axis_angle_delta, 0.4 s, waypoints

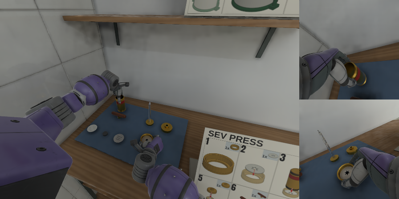R 429 261 28, 35 68 -65, 88 -47 0, 39, tips 15 9 124, 15 82 125, 6 45 63, -10 42 56. L 551 558 101, 0 0 -100, -76 -65 0, 50, tips 15 -13 125, 24 -78 126, 6 -78 126, -10 -40 66. Base. Camera 109 47 572, 68 43 -59, 54 -84 0

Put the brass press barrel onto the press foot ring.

right rotation: 0.22 -0.21 0.95 0.3; gripper: 2.4; thumb: 0.1 2.4 -0.3; index: 0.2 -2.3 -0.4; middle: 0.0 0.0 0.0; ring: 0.0 -0.1 0.1
left position: 0.0 -0.1 0.9; rotation: 0.19 -0.23 -0.96 0.6; gripper: 3.3; thumb: 0.2 -3.3 -0.8; index: -0.1 1.6 -0.3; middle: -0.1 2.0 -0.6; ring: 0.0 0.0 -0.4
base: 0.0 0.0 0.0
